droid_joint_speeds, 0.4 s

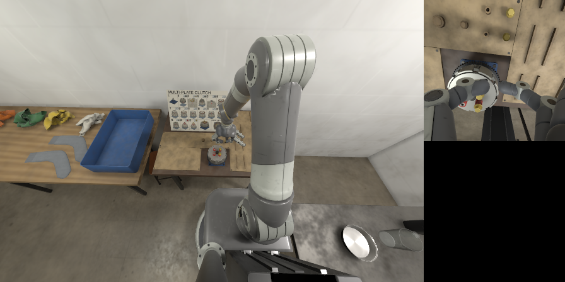R joints -11 29 2 122 -10 33 91, 496 93 118, 0 0 -100, 7 -100 0, 13, tips 0 -20 158, 30 122 160, 0 17 160, -30 120 161. Torso joints 844. Camera 10 159 874, 55 1 -84, 3 -100 0

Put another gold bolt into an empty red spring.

[0.34, 0.53, 0.23, -0.51, -0.37, 0.02, -0.87, 0.91, 0.000, 0.000, 0.000, 0.000, 0.001, -0.003, 0.000, 0.000, 0.000, 0.000, 0.000, -0.002, 0.001]
